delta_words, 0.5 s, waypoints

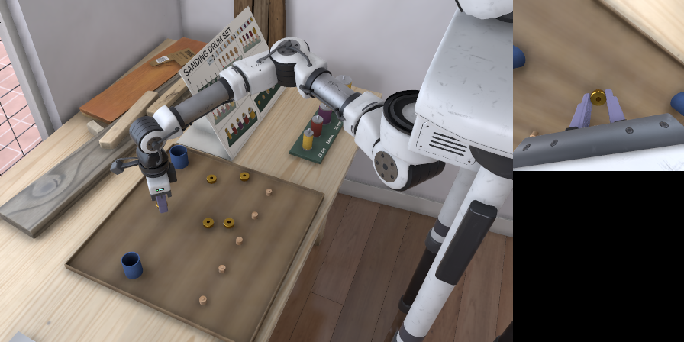R -228 893 790, 0 100 1, -32 0 95, 26. Base. Camera 952, 1 70 71, 100 -1 0

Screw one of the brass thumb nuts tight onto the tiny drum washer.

R right 118 up 46 away 80 ccw 39 close 26
